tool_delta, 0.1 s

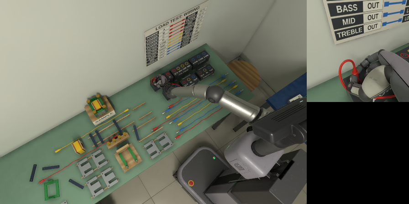R 19 1250 699, -75 60 26, 32 -1 95, 2, tips 16 28 91, 15 48 92, 5 38 52, -9 36 47. Base. Camera 1329, 1 92 40, 100 -1 0

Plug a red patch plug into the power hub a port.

R490499508501499501498t501518489i504482488m500500500r500500499 B500500500
